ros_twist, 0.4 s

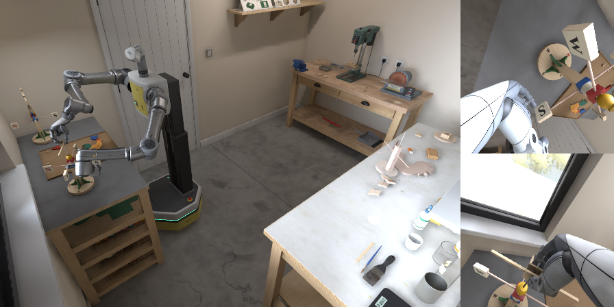R 679 168 1206, 8 17 -98, 90 -43 0, 17, tips 16 35 134, 25 68 135, 6 68 135, -11 47 60. L 580 276 1077, -46 -89 2, 2 1 100, 42, tips 12 -11 130, 16 -91 131, 7 -47 80, -11 -43 71. Base. Camera 796 1778 2081, -53 -61 -59, -76 65 0

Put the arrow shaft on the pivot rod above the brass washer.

right_twist: {linear: {x: -0.001, y: 0.000, z: -0.055}, angular: {x: 0.00, y: 0.00, z: 0.00}}
right_gripper: {position: 0.002}
right_thumb: {thumb_x: -0.002, thumb_y: 0.000, thumb_z: 0.000}
right_index: {index_x: 0.000, index_y: 0.000, index_z: 0.000}
right_middle: {middle_x: 0.000, middle_y: 0.000, middle_z: 0.000}
right_ring: {ring_x: 0.000, ring_y: 0.000, ring_z: 0.000}
left_twist: {linear: {x: 0.000, y: 0.000, z: 0.000}, angular: {x: 0.00, y: 0.00, z: 0.00}}
left_gripper: {position: 0.042}
left_thumb: {thumb_x: 0.000, thumb_y: 0.000, thumb_z: 0.000}
left_index: {index_x: 0.000, index_y: 0.000, index_z: 0.000}
left_middle: {middle_x: 0.000, middle_y: 0.000, middle_z: 0.000}
left_ring: {ring_x: 0.000, ring_y: 0.000, ring_z: 0.000}
cmd_vel: {linear: {x: 0.000, y: 0.000}, angular: {z: 0.000}}
